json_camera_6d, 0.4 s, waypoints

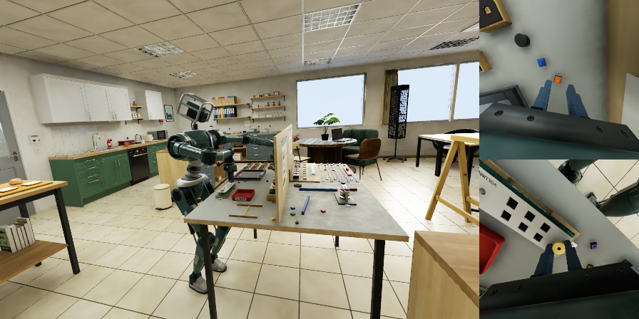R -62 154 1549, 7 98 19, -57 -12 82, 22. L 334 70 1895, 7 98 18, 73 8 -68, 30. Base. Camera 492, -7 -98 -19
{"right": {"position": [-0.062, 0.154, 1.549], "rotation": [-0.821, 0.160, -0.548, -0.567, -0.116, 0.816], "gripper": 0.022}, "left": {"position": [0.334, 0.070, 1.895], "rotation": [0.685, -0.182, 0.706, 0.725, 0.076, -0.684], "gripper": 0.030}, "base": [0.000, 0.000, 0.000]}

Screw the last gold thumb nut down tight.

{"right": {"position": [-0.062, 0.154, 1.549], "rotation": [-0.961, 0.014, 0.276, 0.268, -0.197, 0.943], "gripper": 0.015}, "left": {"position": [0.334, 0.069, 1.895], "rotation": [0.685, -0.182, 0.706, 0.725, 0.076, -0.684], "gripper": 0.030}, "base": [0.000, 0.000, 0.000]}
